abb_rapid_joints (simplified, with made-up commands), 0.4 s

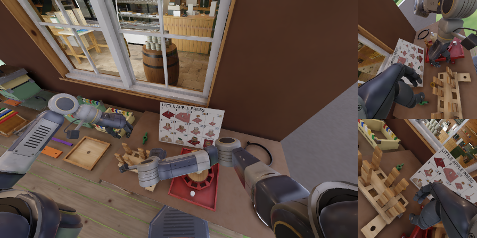R joints -9 50 -91 94 14 -99 99, 345 110 183, -1 0 -100, 100 0 -1, 33, tips 16 23 124, 24 71 125, 7 71 125, -10 40 66, -21 39 60. L joints 73 69 -76 100 100 -84 -51, 418 250 331, 0 1 -100, -26 97 1, 21, tips 15 -28 124, 24 -65 125, 6 -65 125, -10 -41 66, -21 -39 59. Torso joints 723. Base. Camera 111 0 800, 65 -2 -76, -2 -100 0
T_ROB_R: MoveAbsJ [-8.6,49.8,-90.9,93.9,13.9,-98.9,98.9], v10, fine, tool0;
T_ROB_R: g_MoveTo 33.5;
T_ROB_R: Set_thumb [15.5,22.7,124.3];
T_ROB_R: Set_index [23.8,70.9,125.4];
T_ROB_R: Set_middle [6.8,71.4,124.8];
T_ROB_R: Set_ring [-9.7,40.3,65.8];
T_ROB_R: Set_little [-21.0,39.2,59.6];
T_ROB_L: MoveAbsJ [73.3,68.7,-76.2,99.9,99.6,-83.6,-51.3], v10, fine, tool0;
T_ROB_L: g_MoveTo 21.3;
T_ROB_L: Set_thumb [14.9,-28.4,124.2];
T_ROB_L: Set_index [24.0,-64.9,125.1];
T_ROB_L: Set_middle [6.0,-64.6,125.2];
T_ROB_L: Set_ring [-9.7,-40.5,66.1];
T_ROB_L: Set_little [-21.0,-39.1,59.4];
Set_torso [722.6];
Set_base [0.0,0.0,0.0];

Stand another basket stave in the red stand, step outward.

T_ROB_R: MoveAbsJ [-22.7,48.5,-81.9,80.4,14.3,-105.4,111.9], v150, fine, tool0;
T_ROB_R: g_MoveTo 33.7;
T_ROB_R: Set_thumb [15.5,22.5,124.3];
T_ROB_R: Set_index [23.6,71.5,125.4];
T_ROB_R: Set_little [-20.8,39.2,59.8];
T_ROB_L: MoveAbsJ [73.2,68.8,-76.1,100.0,99.6,-83.6,-51.1], v10, fine, tool0;
T_ROB_L: g_MoveTo 21.7;
T_ROB_L: Set_thumb [15.0,-28.2,124.3];
T_ROB_L: Set_index [24.1,-65.8,125.4];
T_ROB_L: Set_ring [-9.7,-40.3,65.4];
T_ROB_L: Set_little [-20.6,-39.0,59.8];
Set_base [-0.1,0.0,0.0];
